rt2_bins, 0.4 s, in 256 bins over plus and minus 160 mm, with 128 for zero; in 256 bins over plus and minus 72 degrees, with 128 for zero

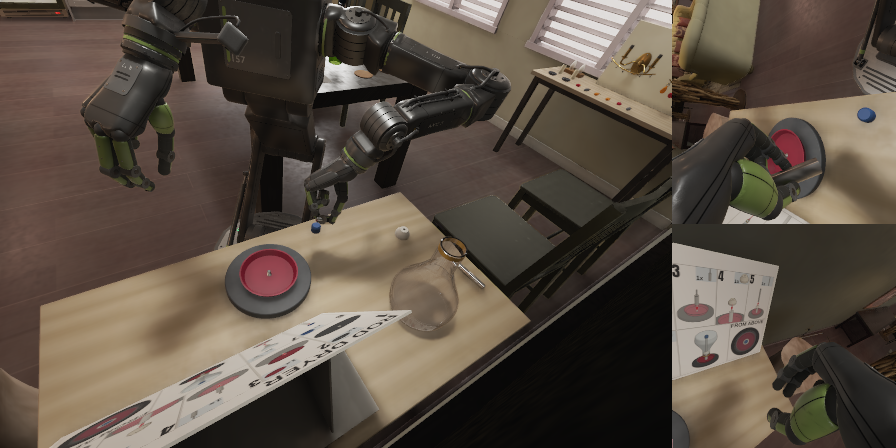R 561 13 1091, -1 -1 -100, 96 -27 0, 19, tips 15 30 124, 24 64 125, 6 64 125, -10 40 66, -21 39 59. L 399 241 915, 33 13 -93, 10 98 17, 6, tips 16 -32 124, 16 -60 125, 7 -45 62, -10 -43 56, -22 -42 51. Base. Camera 869 276 1379, -70 -1 -71, -15 98 13

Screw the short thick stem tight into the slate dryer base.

0 128 128 128 128 128 128 202 128 128 128 128 128 128 128 128 128 128 128 128 128 128 128 150 101 130 123 103 140 255 128 128 128 128 128 128 128 128 128 128 128 128 128 128 128 128 128 128
